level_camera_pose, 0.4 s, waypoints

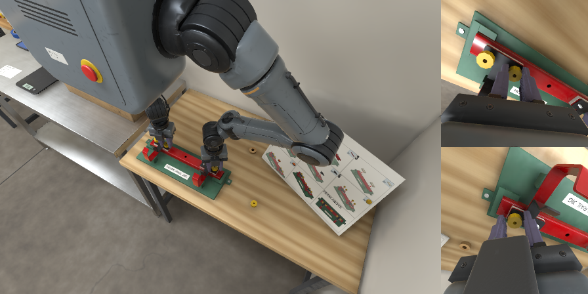R -29 849 517, 0 100 0, -99 0 -11, 34. L -237 851 636, 0 100 0, 99 0 -15, 23. Base. Camera 917, -1 81 59, 100 1 0
R493712379500600500401500489034 L441713409500600500599500485023 B500500500

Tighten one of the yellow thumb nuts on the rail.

R493712379500600500441500419034 L441713409500600500553500415000
